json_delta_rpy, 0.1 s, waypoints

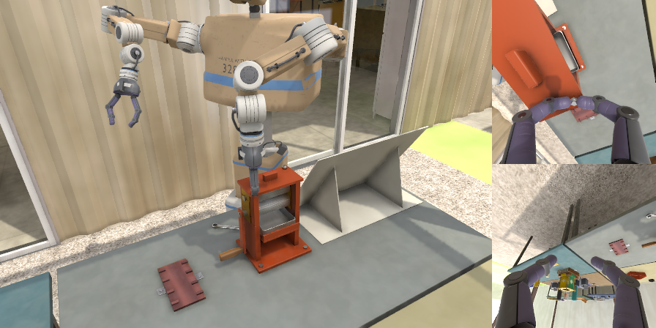R 400 -334 337, 53 7 -84, -24 97 -7, 54, tips 0 -35 146, 0 35 146. L 495 217 255, 0 0 -100, 86 51 0, 7, tips 0 12 129, 0 -12 130. Base. Camera 1208 592 788, -76 -42 -49, -46 89 -5

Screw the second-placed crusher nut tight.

{"right": {"position": {"x": -0.1, "y": 0.3, "z": -0.2}, "rotation": {"roll": -0.5, "pitch": 0.0, "yaw": 0.1}, "thumb": {"thumb_x": 0.0, "thumb_y": 0.2, "thumb_z": 0.0}, "index": {"index_x": 0.0, "index_y": 1.0, "index_z": 0.0}}, "left": {"position": {"x": -0.1, "y": -0.6, "z": -0.7}, "rotation": {"roll": 0.0, "pitch": 0.1, "yaw": -30.0}, "grip": 0.00, "thumb": {"thumb_x": 0.0, "thumb_y": -11.4, "thumb_z": -7.9}, "index": {"index_x": 0.0, "index_y": 19.4, "index_z": -12.9}}, "base": {"forward": -0.1, "left": 0.1, "turn_left": 0.0}}
